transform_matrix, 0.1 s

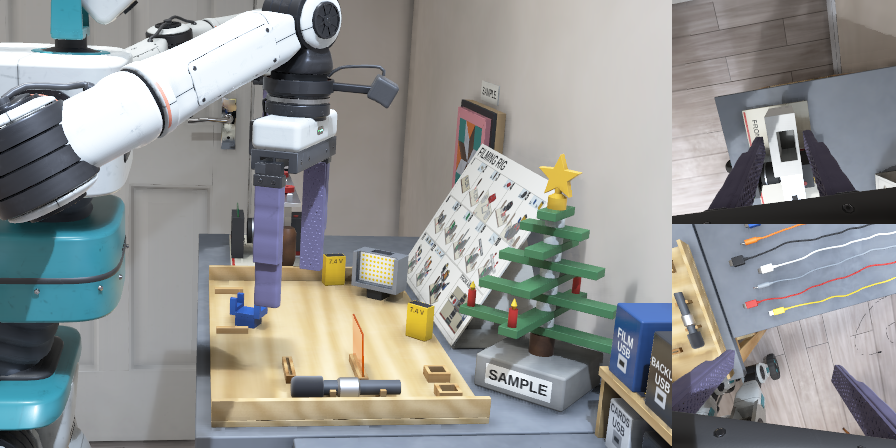R 330 -388 253, 0 0 -100, -42 -91 0, 128. L 426 689 225, 0 -1 -100, 100 -4 0, 50. Base. Camera 219 -1315 535, 16 96 -24, 99 -15 5
right matrix: 0.907 -0.422 -0.001 0.330 -0.422 -0.907 -0.001 -0.388 0.000 0.001 -1.000 0.253; gripper: 0.128
left matrix: 0.040 0.999 0.004 0.426 0.999 -0.040 -0.007 0.689 -0.007 0.004 -1.000 0.225; gripper: 0.050
base: 0.000 0.000 0.000

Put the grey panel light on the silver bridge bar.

right matrix: 0.907 -0.422 -0.001 0.330 -0.422 -0.907 -0.001 -0.389 0.000 0.001 -1.000 0.253
left matrix: 0.022 1.000 0.003 0.429 1.000 -0.022 -0.006 0.680 -0.006 0.003 -1.000 0.258
